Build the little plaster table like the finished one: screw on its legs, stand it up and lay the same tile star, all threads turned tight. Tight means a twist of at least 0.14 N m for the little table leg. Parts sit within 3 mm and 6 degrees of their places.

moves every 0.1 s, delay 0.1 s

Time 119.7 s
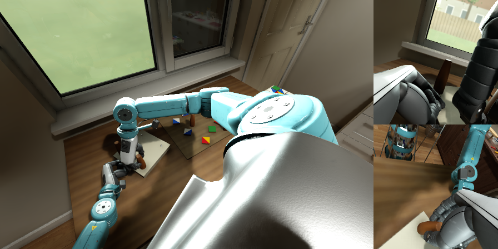C547 R454630326513596527459529413019t515530624i521563624m504565625e524576347 L435644333538546581586516451000t521456580i519461621m506457574e440602215 E443547

R497501502500557500500
R498501502500557500500t503517495i500493499
R498501502500557499500
R499501502500557499500
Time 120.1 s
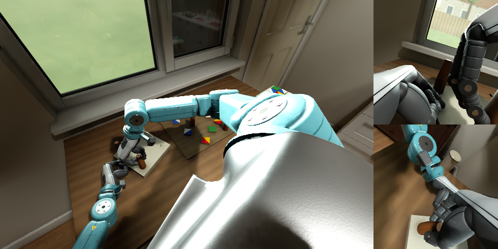C547 R454630326527596509409529470019t515530624i521564624m504565625e531578347 L435644333538546581586516451000t521456580i519461621m506457574e440602215 E443547

R499502503500557499500m500494498
R500502503500557499500
R500502503500557499500e489514491
R501502502500557499500
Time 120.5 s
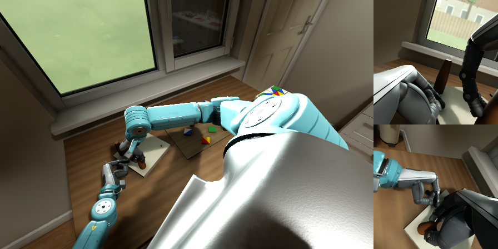C547 R453630326525596486416529546019t515531624i521564625m504565625e532583343 L435644333538546581586516451000t521456580i519461621m506457574e440602215 E443547

R501502502500556499500t503513496i500494498m500495498
R501502501500548499500t501505498i500498499m500498499
R501501501500537499500t500499500i500501500m500501500
R501501500500521499500t500499500i500502500m500501500e491505493
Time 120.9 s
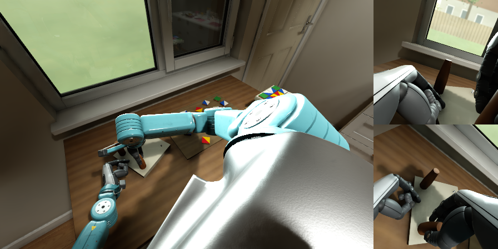C547 R453630327507596472472528592019t514530624i521564625m504565625e526590338 L435644333538546581586516451000t521456580i519461621m506457574e440602215 E443547

R501502500499508498500t500498500i500502500m500502500
Rt500498500i500502500m500502500
Rt500494500i500505500m500505500
R499500500500500500500t501494500i499506500
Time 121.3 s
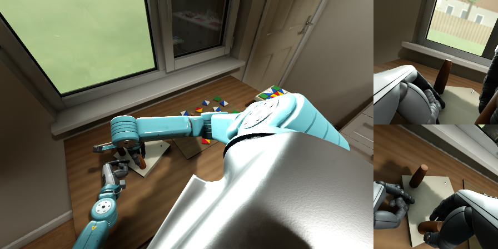C547 R453630327503596471490529595024t514528624i522566625m504568625e524592336 L435644333538546581586516451000t521456580i519461620m506457574e440602215 E443547

Li498497501
hold
R499501501500494500500
R499501501500482500500
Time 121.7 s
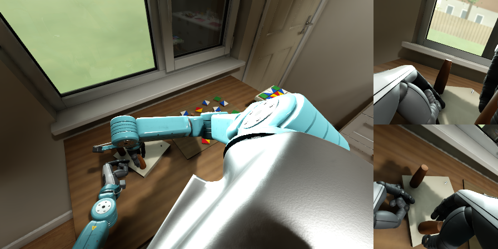C547 R453630327502596471490529595034t515523624i521572625m504572625e523592336 L435644333538546581586516451000t521456580i519460620m506457574e440602215 E443547

R498500500500468500500i500499500
R498500499500455500500 Li498498501
R498501498500447500500
R498501498499444500500 Li498499501
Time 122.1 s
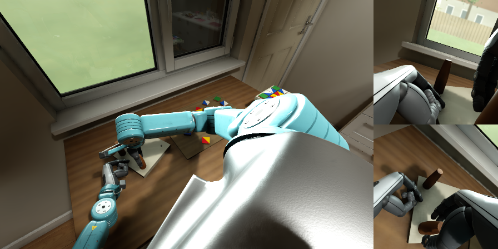C547 R453630326514596475452529583034t515522624i521572625m504572625e528588340 L435644333538546581586516451000t521456580i519460620m506457574e440602215 E443547

R499500498499444500500
R500500499499443500500 Li499499501
R500501499500443500500
R500501499500444500500
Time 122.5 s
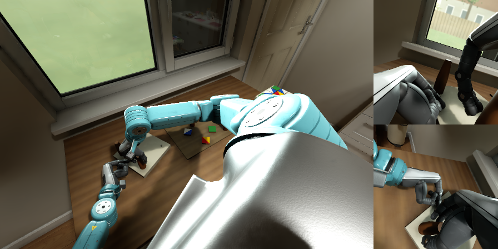C547 R453630326529596493407529521034t515522624i521571625m504572625e532580345 L435644333538546581586516451000t521456580i519461621m506457574e440602215 E443547

R501500499500444500500
R501500499499443500500
R501501499499443500500 Li498498501
R502501499500443500500 Li498497501
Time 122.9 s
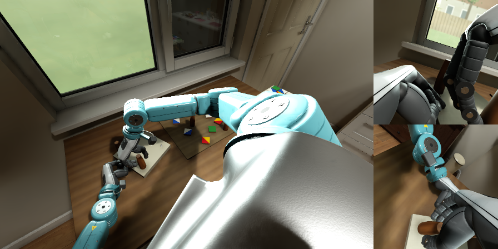C547 R454630326525596516421529447034t515522624i521571625m504572625e529576348 L435644333538546581586516451000t521456580i519461621m506457574e440602215 E443547

R503501500500443500500
R502500501500443500500 Li497495501
R501501502500443500500 Li497495501
R501501503500443500500 Li497494502
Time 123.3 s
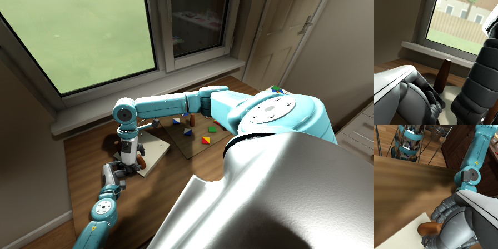C546 R454630326505596529485529406034t515522624i521571625m504572625e521575348 L435644333538546581586516451000t521458581i519460621m506457574e440602215 E443547

R501501503500443500500t500504500i500496500m500496500e479492499 Li496493502
R501501503500443500500t500509500i500491500m500490500 Li496492502
R500501503500448499500t500508501m500492501 L497509497i496491502
R500501503500458499500t500503500i500499500m500499500 Li495491503
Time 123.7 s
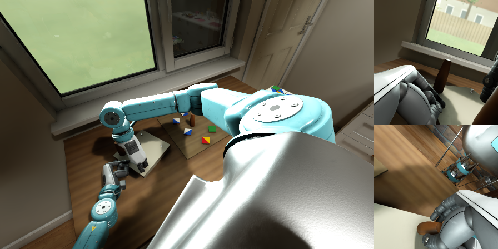C546 R454630327482596523559530425026t515526624i521567625m504568625e513572347 L435644333538546580586515451000t521458581i519460622m506457574e440602215 E443547

R499501502500472500500t501508498i500496499m500500499 Li495490503
R499501502500486500500t501515495i500491497m500498498 Li495489503
R499501500500502500500t501515495i500490497m500497498
R499501499500517500500t500516495i500488496m500494498 Li494488503
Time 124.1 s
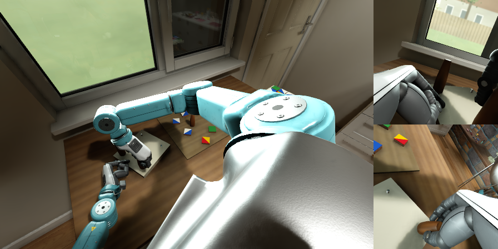C546 R454630327474596513586529458020t516530624i521565625m504565625e510571347 L435644333538546580586516451000t521457581i518459622m506457574e440602215 E443547

R499501499500532500500i499489497 Li494487503
R498501498500546500500 Li494486504
R497501498500554500500 Li493485504
R497501499499556501500t501517495m501495499 Li493485504
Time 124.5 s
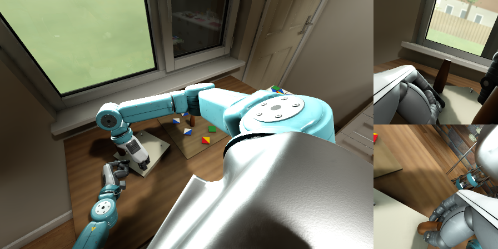C546 R454630327482596523561529427019t516530624i521563625m504564624e512573347 L435644332538546580585516451000t521457581i518458622m506457574e440602215 E443547

R497501499500556501500e521502504 Li493483504
R497501500500557500500 Li492482504
R496501500500557500500 Li492481504
R496501501500557500500
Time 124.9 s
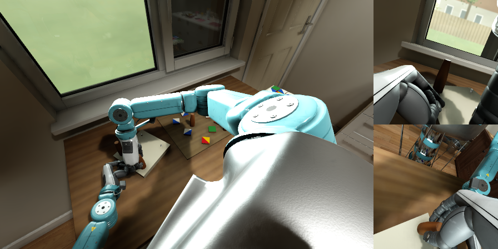C546 R454630326504596529488529405019t515529624i521563625m504564625e520574348 L435644332538546580585516450000t521457581i518457623m506457574e440602215 E443547

R497501502500557500500 Li492482504
R497501502500557499500 Li492481504
R498501503500557499500 Li492480504
R498502503500557500500 L496509498i491479504
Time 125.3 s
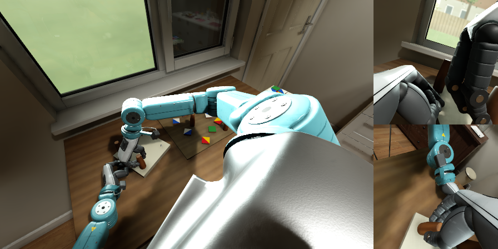C546 R454630326524596517422529444019t514530624i521563625m504564625e529576348 L435644332538546580585516450000t521456581i518456623m506457574e440602215 E443547

R499502503500557500500 Li491478504
R499502503500557499500 Li491479503
R500502504500557499500
R501502504500557499500
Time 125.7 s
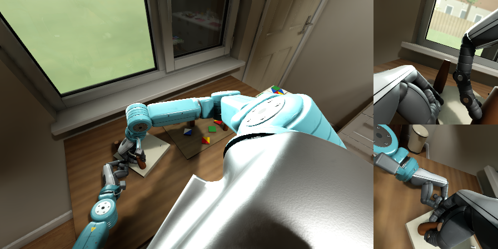C546 R453630326528596494406528519018t514530624i521563625m504565625e532579346 L435644332538546580585516450000t521456580i517450625m506457574e440602215 E443547

R501502504500557499500e487516489 Li492484502
R502502503499557498500
R502502502499552498500t502509498i500495499m500496499 Li493485502
R502502501500543498500t500501500i500499500m500499500 Li493486502
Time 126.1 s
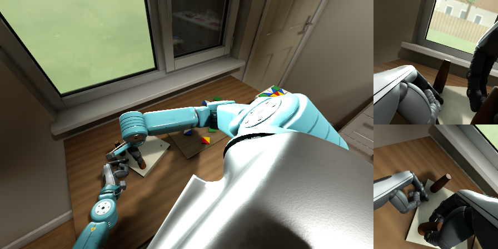C546 R453630327514596475449528581018t514531624i521563625m504565625e528586342 L436643332538546580585516451000t521456580i517449625m506457574e439602215 E443547

R502502501500529498500t500499500i500501500m500501500
R502502500500514499500t500498500i500501500m500502500 Li493487502
Rt500498500i500502500m500502500
R500502500t500497500i499502500m500503500
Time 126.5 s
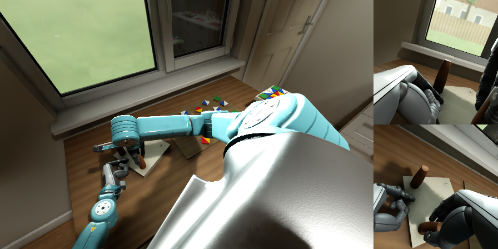C546 R453630327502596472489528595022t515529624i522565625m504567626e524591337 L436643332538546580585516451000t521456580i517450625m506457574e440602215 E443547

R499502500499500499500t500494500i499506500m500505500
Ri499506500m500504500 Li494489501
Rt501496500i500505500m500502500
R499501502500498499500i500501500 Li494488501
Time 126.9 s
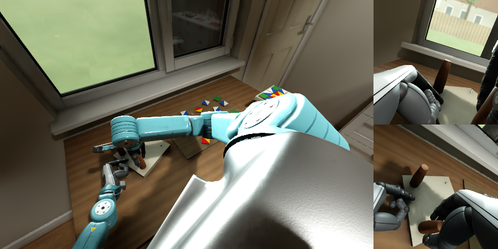C546 R453630327502596471490529595032t514524624i521571625m504572626e523591337 L435643332538546580585516451000t521456580i517449625m506457574e439602215 E443547

R499501501500487499500 Li494489501
R498501500500474500500 Li494490501
R498500500500460500500
R497500500500450500500e516479518
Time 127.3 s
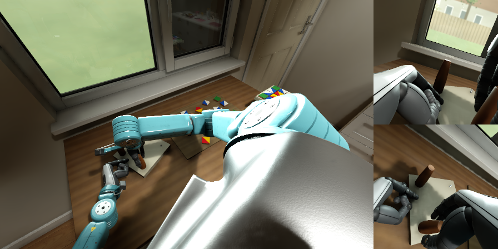C546 R453630326508596472473529592035t515522624i521572625m504572626e525589338 L435643332538546580585516451000t521456580i517450625m506457574e440602215 E443547

R498501499499445500500
R499501498499443500500 Li495490501
R499501498499443500500
R499500499499444500500 L496510498
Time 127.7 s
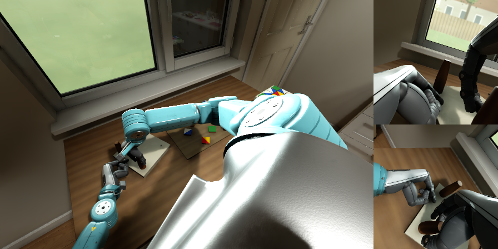C547 R453631326526596486417529547035t515522624i521572625m504572626e531581345 L435644332538546580585516451000t521456580i517451625m506457574e440602215 E443547

R500501499500444500500 Li495491501
R500500499500443501500
R501501499499443500500
R501501500499443500500
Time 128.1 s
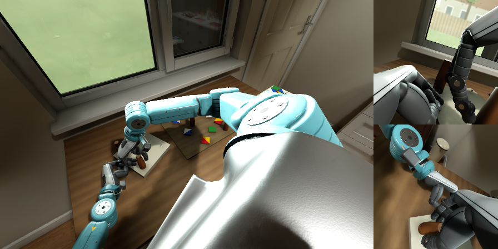C547 R454630326528596509409529471035t515522624i521572625m504572626e531576348 L435644333538546581585516451000t521456580i517451625m506457574e440602215 E443547

R501501500500443500500
R502500500500443500500
R502501500500443500500
R502501501500443500500
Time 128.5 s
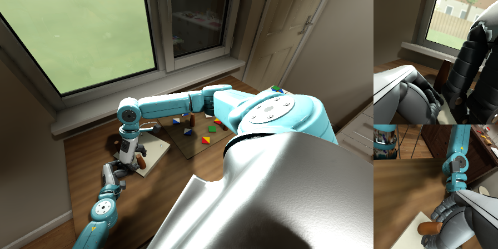C547 R454630326513596526459529414035t515522624i521572625m504572626e524574348 L435644333538546581586516451000t521456580i517452625m506457574e440602215 E443547

R501501502500443500500
R501500502500443500500t500503500i500497500m500497500
R501501503500443500500t500508500i500491500m500491500 Li495491502
R501501503500445500500t500503500i501496500m500497500
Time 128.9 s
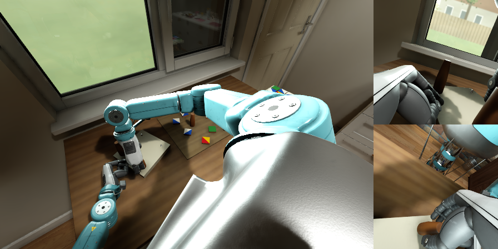C547 R454630326489596527535529411034t515523624i521571625m504571626e515573347 L435644333538546581586516451000t521456580i517452625m506457574e440602215 E443547

R500501503500454500500t500506499i500496499m500498499e487492500
R499500502500465500500t501512497i500493498m500496498
R499500502500481500500t501519495i499489497m500493498 Li495492502
R500501501500495499500t501516495i500489497 Li496493501
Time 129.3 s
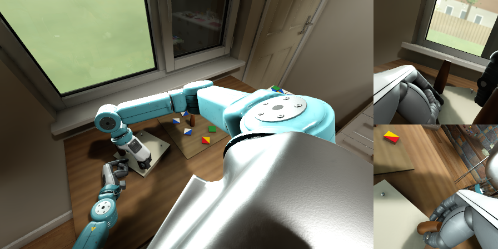C546 R454630327474596515583529453021t516530624i521565625m504566625e510570347 L435643333538546581586516451000t521456580i517451625m506457574e440602215 E443547

R499501500500512500500t500516495
R499501499500526500500t500513496i500492498 Li496494501
R499501498500540500500t500511497i499493498m501497499 L498511497i496494502
R498501498500551500500i499494498
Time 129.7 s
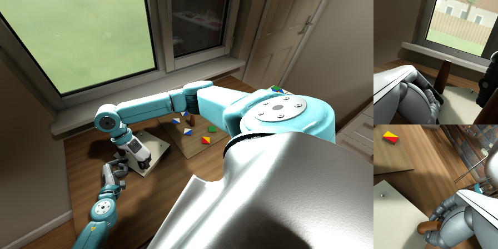C547 R454630327477596518577529443018t515530624i522563625m504564625e511571347 L435643333538546581586516451000t521456580i517451624m506457574e440602215 E443547

R497501498500556500500t501513496i499493498
R497501499500557500500t502515496i499492498m500496499 Li496494501
R497501499500557500500t502513496i499493498
R497501500500556500500t502515496i499492498 Li496493501
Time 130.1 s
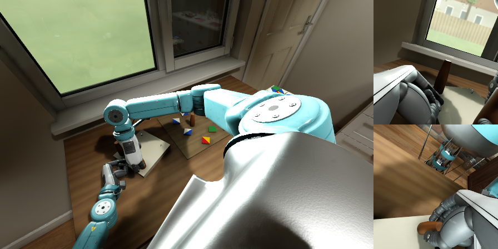C547 R454630326496596529515529406019t515530624i521563625m504564625e517574348 L435643332538545581586516451000t521456580i517451625m506457574e440602215 E443547

R497501501500556500500t503517495i499491497m501495498e522500503 L498510497i495490502
R497502501500557500500 Li496495501
R497502502500557500500 Li497497500
R498502502500557500500 Li498499500
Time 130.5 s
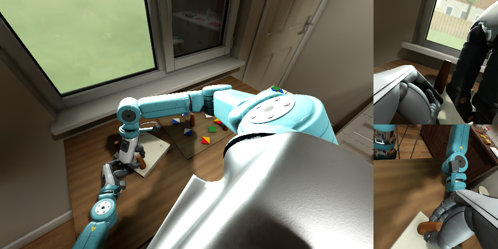C547 R454630326518596523441529424018t515530624i521563625m504564625e526575349 L435644332538546581586516451000t521456580i517449625m506457574e440602215 E443547

R498502502500557499500 Li498501500
R499502502500557499500 Li498502500
R499502503500557499500 Li499503499
R500502503500557499500 Li499504498
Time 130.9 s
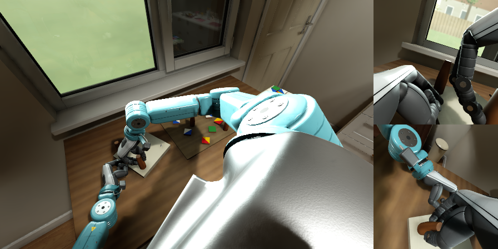C547 R453630326529596502405529491018t514530624i521563625m504564625e532577347 L435644332537546581586516451000t521456580i517450625m506457574e440602215 E443547

R500502502500557499500 Li499504498
R501502502501557499500 Li500505498
R501502502501557499500e485518487 Li500506498
R502502501500555499500t503513496i500494498m500496498 L500511497i500507497
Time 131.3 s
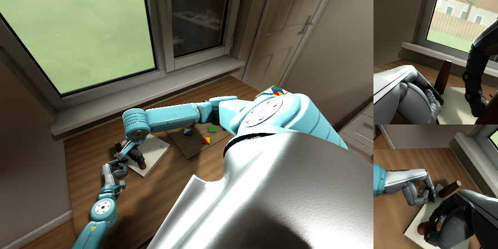C547 R453630326521596480429529564018t514530624i521563625m504564625e530583343 L435644333537546581586516451000t521456580i517451624m506457574e440602215 E443547

R502502501500547499500t501504499i500498500m500499500 Li499504498
R501502500500535499500t500499500i500501500m500501500 L500511496i500505498
R501501500500520499500t500498500m500501500
Rt500498500i500502500m500502500 Li502510496
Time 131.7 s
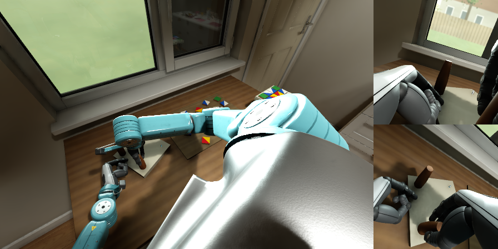C547 R453630327504596472484529594020t514529624i521564625m504565625e525590338 L434644333537546581586516451000t521456580i517452624m506457574e440602215 E443547

Rt500498500i500502500m500502500 Li501508497
R500501500t500494500i499505500m500505500 Li501509496
Rt501494500i499507500 Li501510495
Li502511495
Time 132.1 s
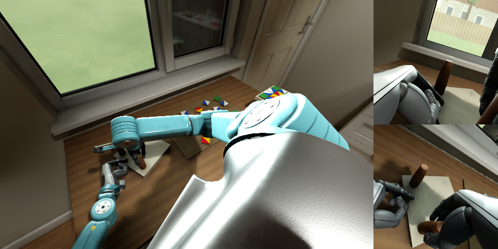C547 R453631327502596471490529595027t514526624i521567625m504568625e524591337 L434644333537546581586516451000t521456580i517453624m506457574e440602215 E443547

R499500500500494500500i500502500 Li502510495
R499500500500483500500 Li502510495
R498501500500468500500 Li502510495
R498501500500455500500
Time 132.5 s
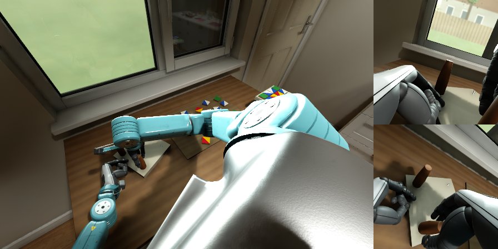C547 R453631326506596472480529594035t515522624i521572625m504571625e525590338 L434644333537546581586516452000t521456580i518457622m506457574e440602215 E443547

R499500499500447500500e515479518
R499500498499444500500 L502511496
R499500498499443500500
R500500498499443500500
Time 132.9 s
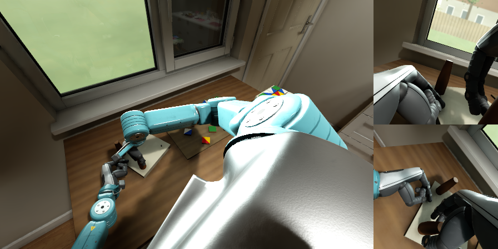C547 R453630326523596483423529557035t515522624i521572625m504571625e531582344 L434644333537546581586516452000t521456580i519460621m506457574e440602215 E443547

R500501498500444500500
R500500498500444500500
R501500499499443500500
R502500499499443500500
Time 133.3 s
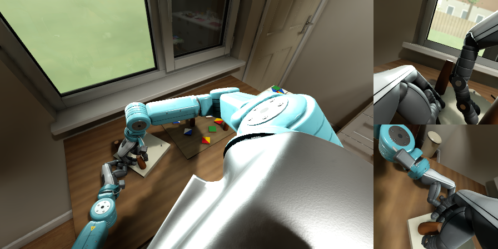C547 R454630326529596505406530483035t515522624i521572625m504571625e531576348 L434644333537546581586516452000t521456580i519460621m506457574e440602215 E443547

R502501499500443500500
R502501499500443500500
R502500500500443500500
R502500501500443500500
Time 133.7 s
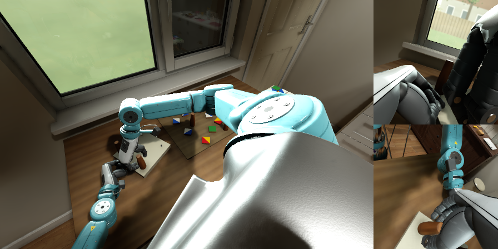C547 R454630326516596525449529419035t515522624i521572625m504571625e525574349 L434644333537546581586516452000t521456580i519460621m506457574e440602215 E443547

R502500502500443500500
R502501502500443500500
R502501502500443500500t500504500i500496500m500496500e480493498
R502500502500444500500t500510500i500490500m500490500
